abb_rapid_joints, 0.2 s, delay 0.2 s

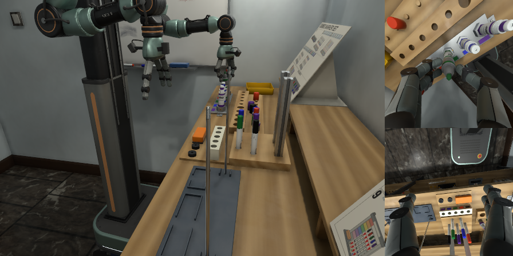R joints -32 2 134 1 -103 -89, 243 -241 998, 0 0 -100, 0 100 0, 126, tips 0 -75 146, 12 74 147, -12 74 147. L joints -10 0 106 0 -96 55, 361 235 928, 0 -1 -100, -57 -82 1, 25, tips 0 22 146, 12 -20 147, -12 -21 147. Torso joints 930. Base. Camera 582 -932 1201, -29 87 -41, 95 31 -2
T_ROB_R: MoveAbsJ [-31.5,1.7,134.4,1.4,-103.0,-88.8], vmax, fine, tool0;
T_ROB_R: g_MoveTo 126.1;
T_ROB_R: Set_thumb [0.0,-74.9,145.6];
T_ROB_R: Set_index [11.5,73.6,146.7];
T_ROB_R: Set_middle [-11.5,73.6,146.7];
T_ROB_L: MoveAbsJ [-10.1,-0.3,106.3,0.1,-96.3,55.3], vmax, fine, tool0;
T_ROB_L: g_MoveTo 25.4;
T_ROB_L: Set_thumb [0.0,22.0,145.7];
T_ROB_L: Set_index [11.5,-20.4,147.3];
T_ROB_L: Set_middle [-11.5,-20.7,147.0];
Set_torso [930.1];
Set_base [0.0,0.0,0.0];

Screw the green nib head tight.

T_ROB_L: MoveAbsJ [-10.0,-0.3,106.2,0.0,-96.5,19.9], vmax, fine, tool0;
T_ROB_L: g_MoveTo 6.4;
T_ROB_L: Set_thumb [0.0,16.8,144.5];
T_ROB_L: Set_index [11.5,-14.1,146.1];
T_ROB_L: Set_middle [-11.5,-15.0,145.8];
